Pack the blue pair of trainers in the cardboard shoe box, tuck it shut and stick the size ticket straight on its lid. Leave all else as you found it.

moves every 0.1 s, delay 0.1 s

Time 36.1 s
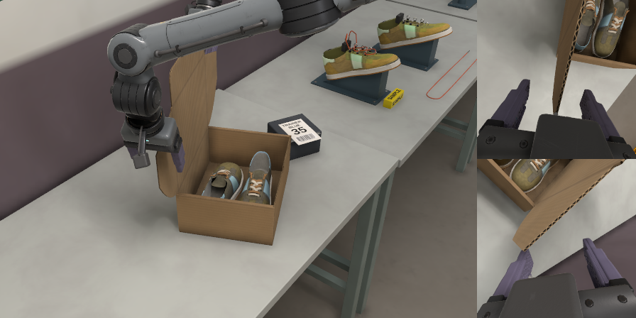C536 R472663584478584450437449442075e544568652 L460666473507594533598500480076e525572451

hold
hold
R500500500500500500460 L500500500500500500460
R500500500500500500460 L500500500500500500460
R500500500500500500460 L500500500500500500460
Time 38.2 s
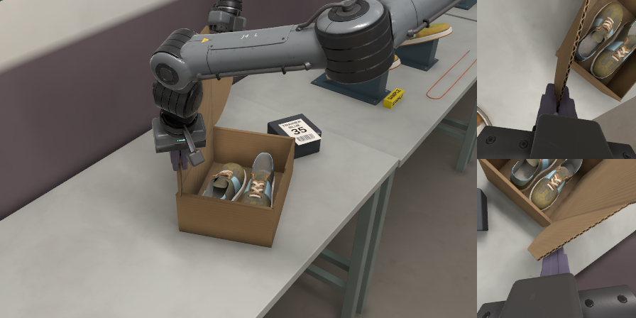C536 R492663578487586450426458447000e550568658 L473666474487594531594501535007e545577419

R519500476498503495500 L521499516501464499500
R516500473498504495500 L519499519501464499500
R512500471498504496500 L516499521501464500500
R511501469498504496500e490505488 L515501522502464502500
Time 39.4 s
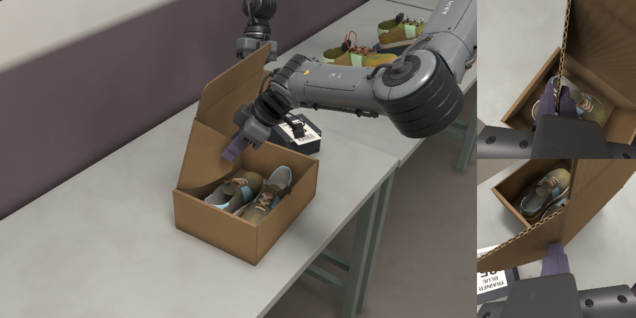C536 R511670552494585448410473465000e545578649 L494673489439579511512495599010e564590410

R513517501501503497500 L512515498498503509500
R513519502501503497500 L512518497498503510500
R514521504502503497500 L512521496497503511500
R515524506503503497500 L512525496496503513500
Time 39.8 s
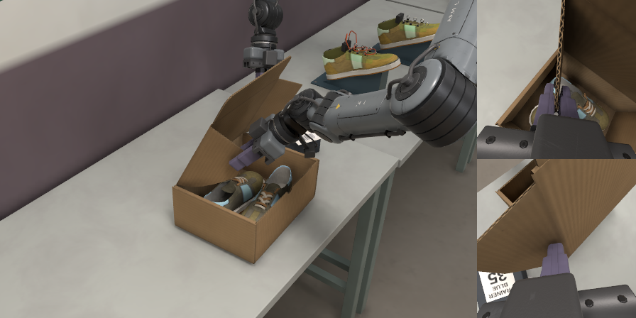C536 R516677552496586449408477468000e546582648 L499678488427566516515493599011e568594410

R517530508503504496500 L512529495496503516500
R516532509503505495500 L512529496495502517500e503533525
R515531509504504496500 L510525498494501514500
R510527509504502498500 L506518500494501508500
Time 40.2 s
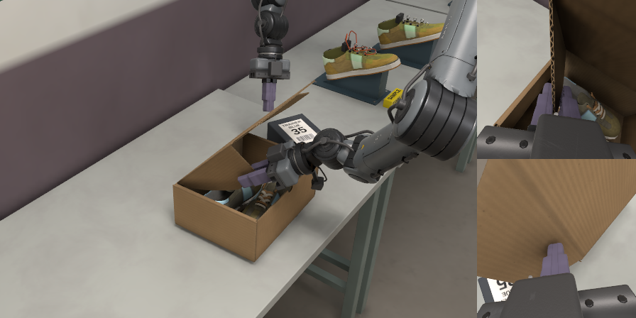C536 R521685553498586450405483474000e548586648 L503687485413545520520494598016e571607418

R505519507504501499500 L502510501
L499505501
R497508503
L499503502494500499500
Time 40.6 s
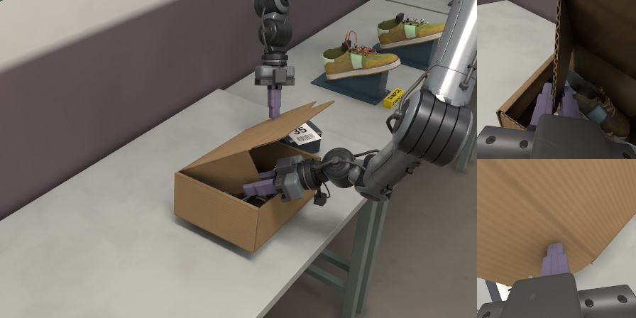C536 R523689555500587451404485474000e548588647 L504690485411540521521495598015e571608420

hold
hold
R497506503
R497505504
R496502505
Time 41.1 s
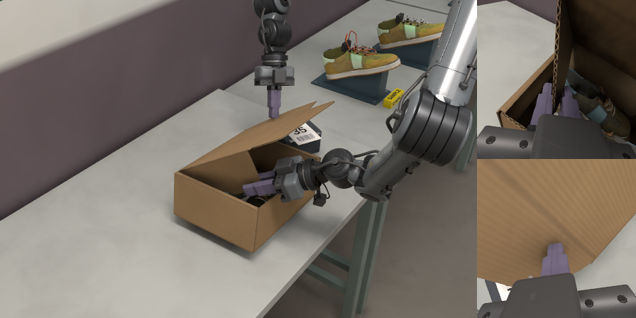C536 R523689555500587452404485474000e548587647 L504690485411540521522496598015e571608420

R495500507
R493497507e498495501
R492495507e497492502 L498501501
R489492508
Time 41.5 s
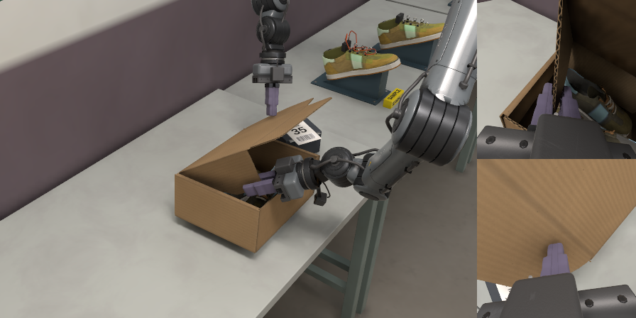C536 R521687557499588453404485475000e548585648 L504691485412543521522496597014e571608419

R486490509
R484489510
R485489510
R485488510
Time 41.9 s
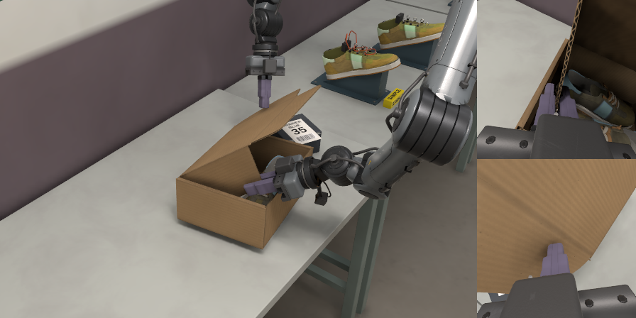C536 R515683561498588453404485475000e547582650 L505691486413544522523497597009e571608419

R483487510
R481485511
R479481512
R480480513
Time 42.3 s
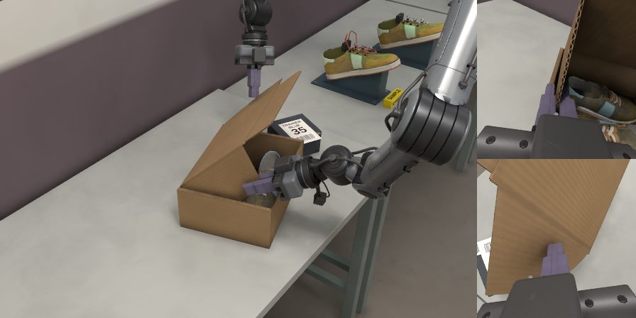C536 R508676566498588453404485475000e547577652 L504691486412543520522499598008e571608420

R480480511
R485485509
R490490506
R496496503
